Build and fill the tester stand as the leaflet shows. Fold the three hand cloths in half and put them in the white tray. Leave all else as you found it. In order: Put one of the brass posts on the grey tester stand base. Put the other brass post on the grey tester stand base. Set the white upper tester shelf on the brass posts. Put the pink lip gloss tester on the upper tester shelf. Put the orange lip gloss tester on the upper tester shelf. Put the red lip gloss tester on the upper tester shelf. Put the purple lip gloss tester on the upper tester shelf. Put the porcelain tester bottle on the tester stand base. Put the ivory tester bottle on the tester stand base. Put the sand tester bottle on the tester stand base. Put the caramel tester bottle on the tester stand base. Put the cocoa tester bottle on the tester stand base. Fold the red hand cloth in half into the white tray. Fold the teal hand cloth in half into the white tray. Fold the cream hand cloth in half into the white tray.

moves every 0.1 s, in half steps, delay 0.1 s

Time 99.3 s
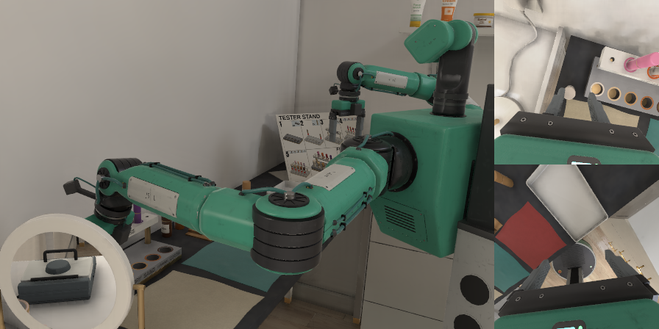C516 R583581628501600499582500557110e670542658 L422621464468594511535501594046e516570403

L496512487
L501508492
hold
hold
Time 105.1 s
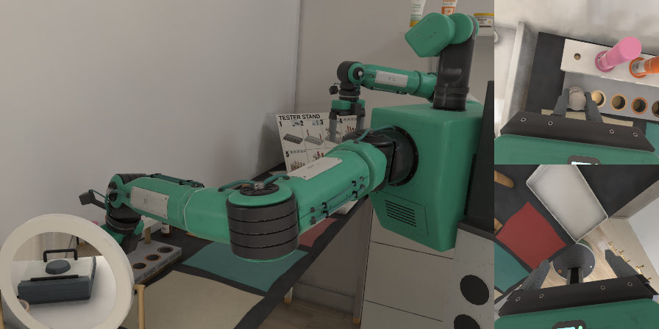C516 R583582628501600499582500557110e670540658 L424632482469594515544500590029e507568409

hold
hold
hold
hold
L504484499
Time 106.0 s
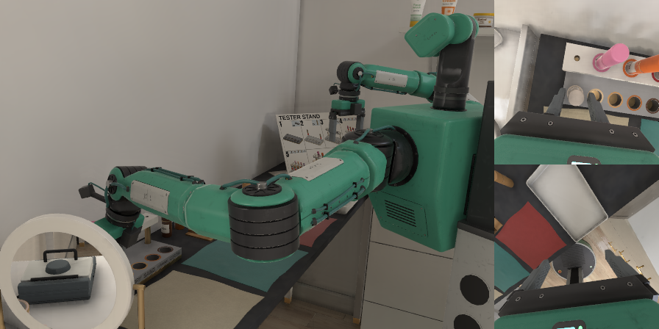C516 R583582628501600499582500557110e670540658 L425624482469594515545500590044e508568408

L527458536e486502510
L537474564e475494517
L544490583e464498527
L549496592
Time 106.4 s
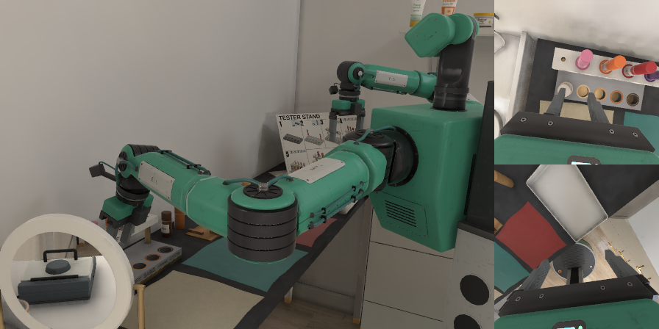C516 R583582628501600499582500557110e670540658 L431617492469594515545500590044e504568411

L551496594
L553496593
L553496595
L551496594
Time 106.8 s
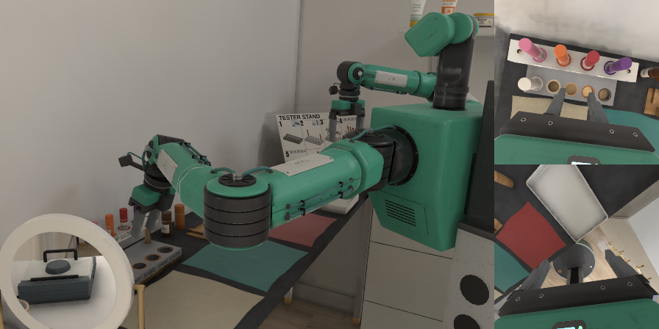C516 R583582628501600499582500557110e670540658 L441617512469594515544501590044e493566420

L551496594502500498500
L551496594
L551496592
L551496592
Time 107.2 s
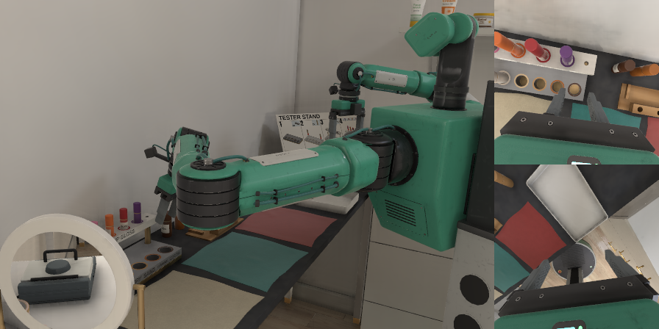C516 R583582628501600499582500557110e670540658 L451616533469594515544500590044e481564435

L551496594
L549496596
Re496502499 L542496597e454490604
L530496599
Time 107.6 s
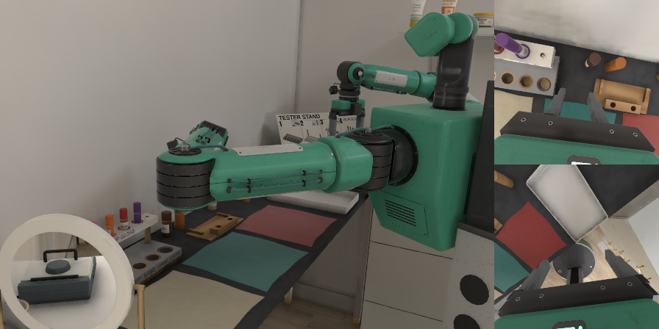C516 R583582628501600499582500557110e670540658 L461616554469594515544500590044e470563456

L519496602
L515498603
L513498605
L511498605e489494614
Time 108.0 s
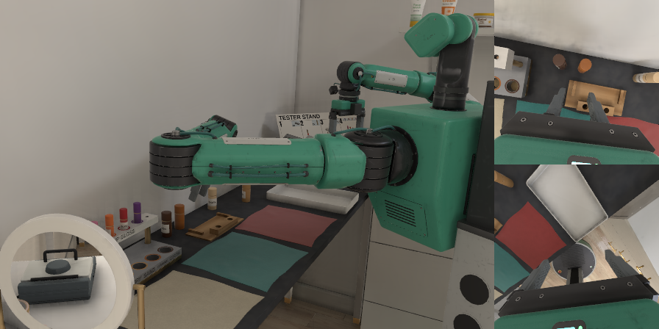C516 R583582628501600499582500557110e670540658 L465616576469594515544501590044e465562480

L511496605e496492611
L511496605e502492607
L511498603
L512496599
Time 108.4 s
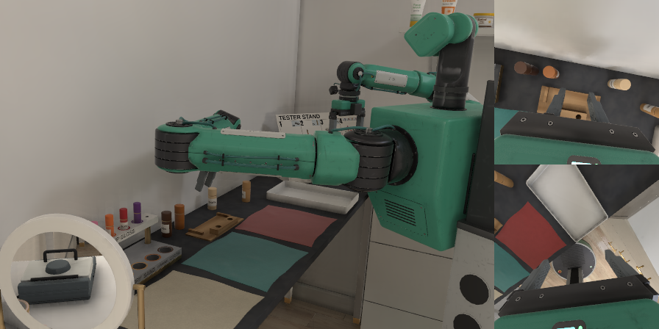C516 R583582628501600499582500557110e670541658 L467616599469594514544501590044e465560503

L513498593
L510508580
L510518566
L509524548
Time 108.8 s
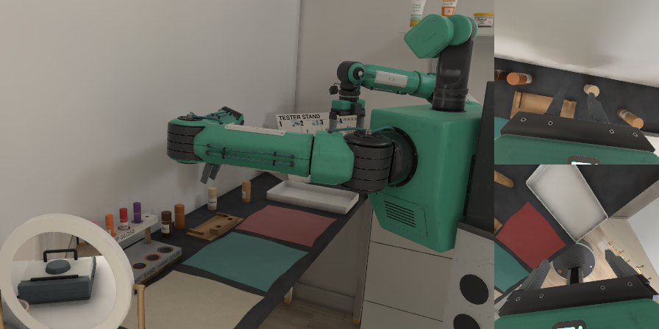C516 R583582629501600499582500557110e670540658 L469617618469594514544501590044e469562521

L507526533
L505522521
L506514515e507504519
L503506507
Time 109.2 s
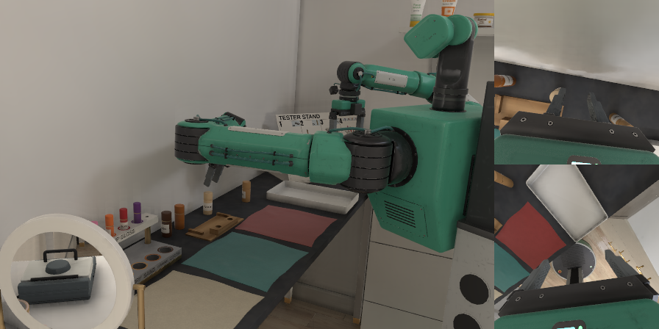C516 R583582629501600499582500557110e670540658 L470622626469594515544501590044e471564526

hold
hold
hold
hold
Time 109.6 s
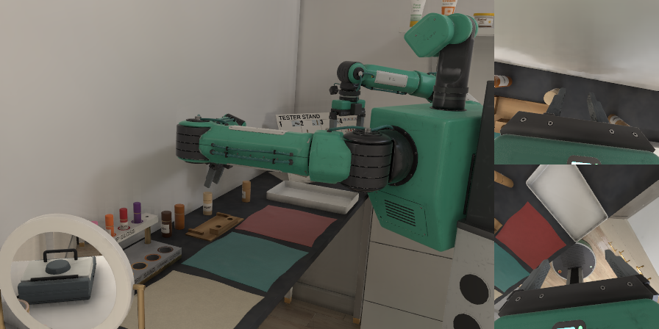C516 R583582629501600499582500557110e670540658 L470623626468594515544501590044e471564527

hold
L499496490500500498500
L497494479
L493492465
L490492456
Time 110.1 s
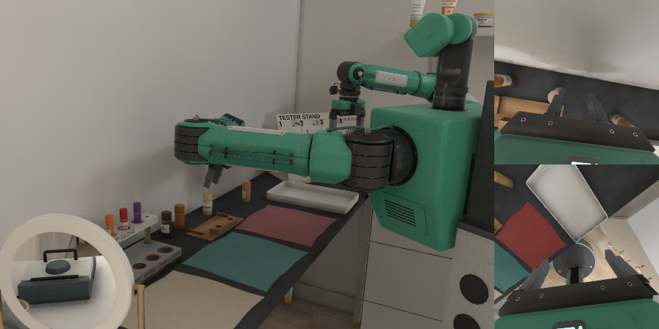C516 R583582629501600499582500557110e670540658 L469622622469594515544500590044e469564522

L492496458
L493500465500500498500
L494502473
L497502481
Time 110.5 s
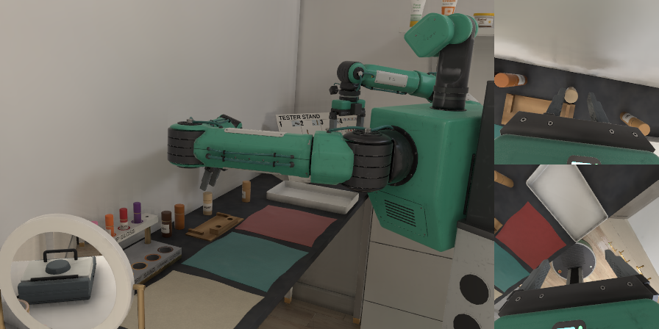C516 R583582628501600499582500557110e670540658 L467622615470594515544499590044e467564515

hold
hold
hold
L502508498
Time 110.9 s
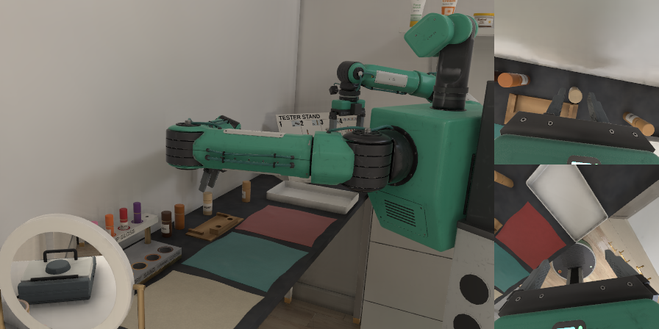C516 R583582629501600499582500557110e670540658 L467622614470594515544499590044e467564514

L502518498500500502500
L500528498
L502530498e501510504
L502530498e501510504
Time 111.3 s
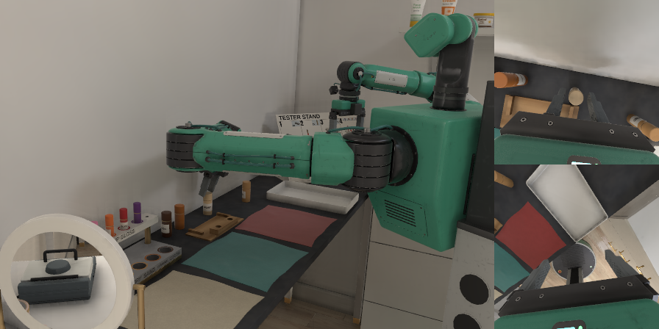C516 R583582629501600499582500557110e670540658 L467628613469594515544500590044e467566514

L502528498e501510504
L502522498
L502512500
L502506498
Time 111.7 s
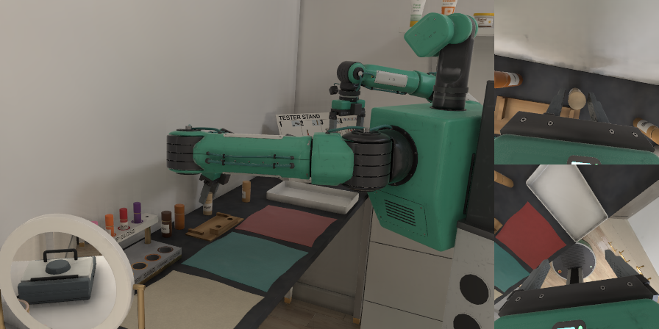C516 R583582629501600499582500557110e670540658 L467634614469594515544500590044e467568515

L500500498
hold
hold
L502498498500502500460
L502498498500502500460
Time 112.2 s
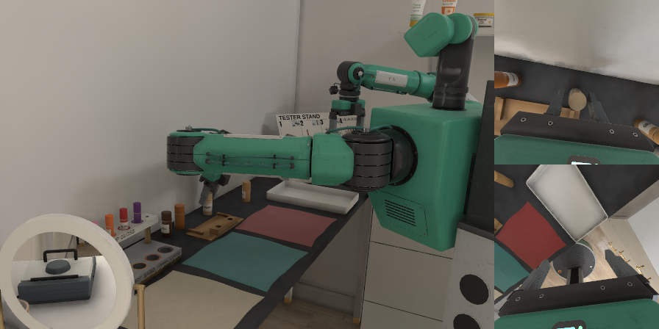C516 R583582628501600499582500557110e670540658 L467634613469594515544500590043e467568515

L502498498500500500466
hold
hold
hold
L502484500
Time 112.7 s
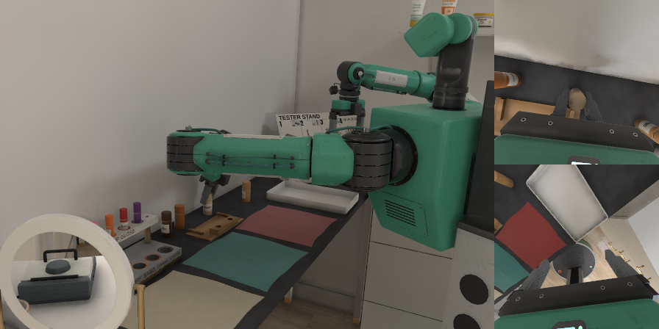C516 R583582628501600499582500557110e670540658 L467634613469594515545500589029e467568515

L500468498
L501448496
L504436486
L515448456
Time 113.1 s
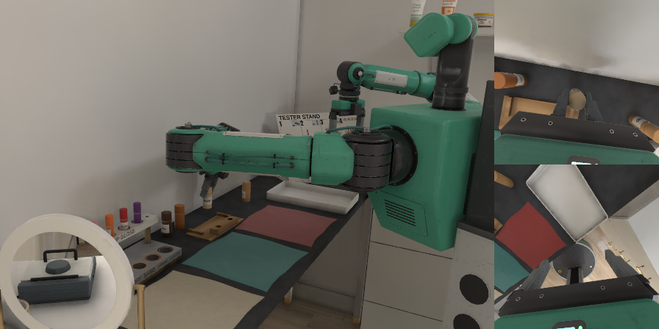C516 R583582629501600499582500557110e670540658 L467624612470594515545500589029e467565513

L522466422e489482436
L525482401500498502500e488488417
L526488393e491494410
L520494392e496502406
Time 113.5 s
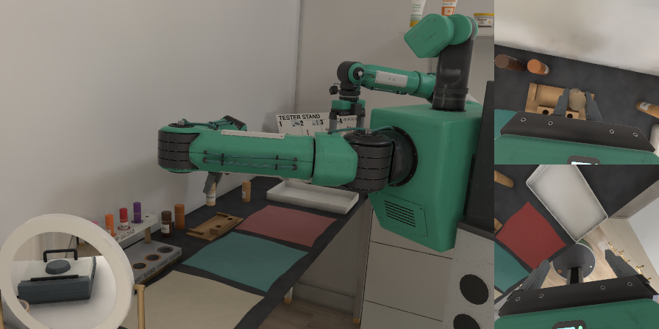C516 R583582628501600499582500557110e670540658 L472620593469594516544500590029e464562496

L508496392e501504399
L485498395e507502394
L464500398e514502389
L454500398
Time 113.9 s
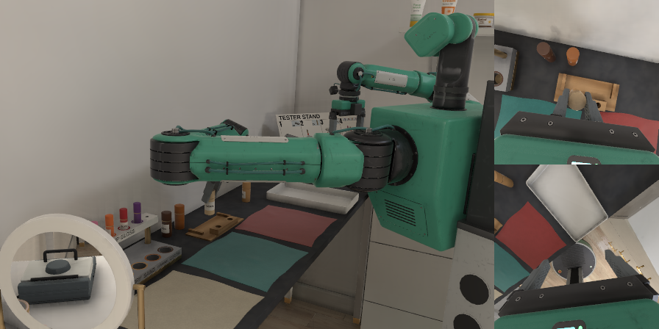C516 R583582628501600499582500557110e670540658 L470620571469594515544500590029e466563472

L454500400
L454500400
L454500400500500502500
L454498400
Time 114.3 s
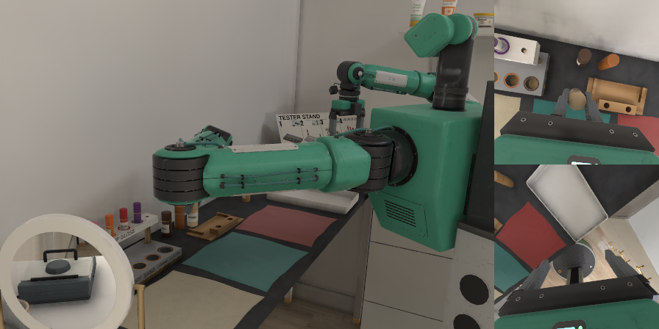C516 R583582628501600499582500557110e670540658 L459620549469594516544500590029e474564448

L454500402
L452500402
L452500402
L451500404e556504433
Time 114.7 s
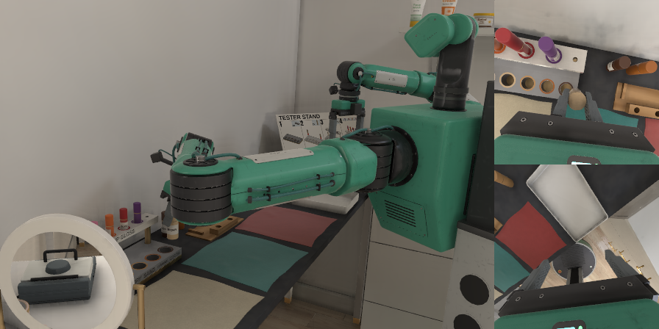C516 R583582628501600499582500557110e670540658 L447621525469594516544499590029e486565429

L449502406498500502500e553506441
L451502408e548508450
L454500412e545504456
L459502419e537502467
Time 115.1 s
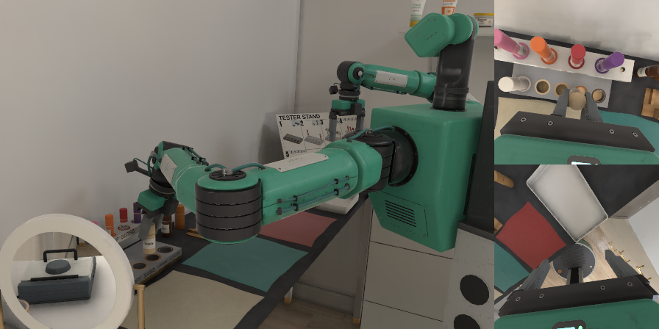C516 R583582628501600499582500557110e670540658 L438622508469594515545500590029e497566417

L465502432e530502474
L473506448e521502483
L480510459e514500490
L486510472e507498495
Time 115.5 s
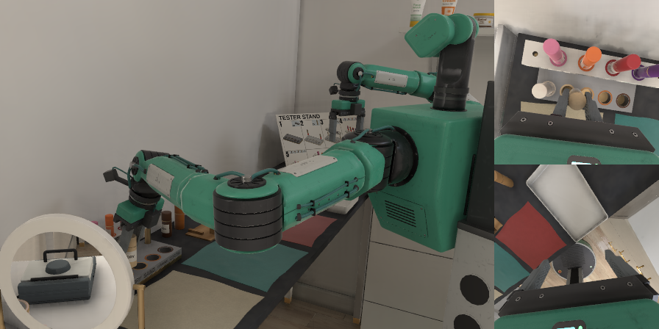C516 R583582628501600499582500557110e670540658 L431624496469594515545500590029e502566412

L493510481e505500497
Le502502498
hold
hold
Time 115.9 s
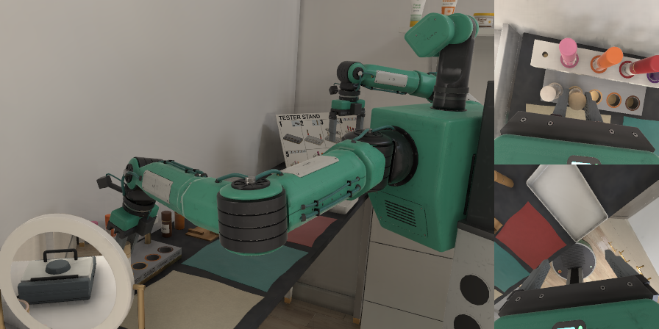C516 R583582628501600499582500557110e670540658 L430626494469594515544500590029e503566411

hold
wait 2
L502498498
L502500498
L502504498
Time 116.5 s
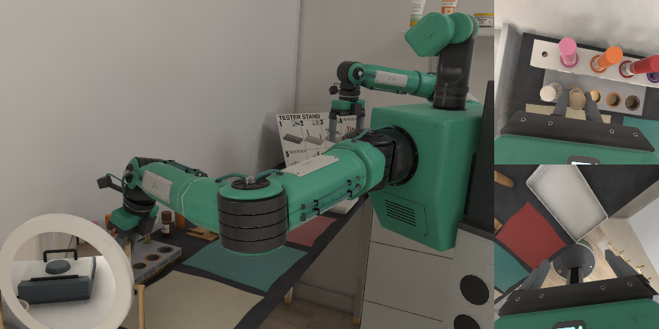C516 R583582628501600499582500557110e670540658 L430626493469594515544500590029e503566411

L502506498
L502508498
L502510500
L502510500
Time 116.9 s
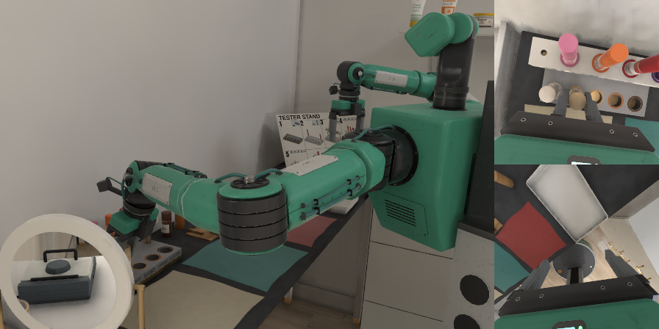C516 R583582628501600499582500557110e670540658 L430629493469594515544500590029e503566411

L502512498
L504510499
L504508501
L502504500
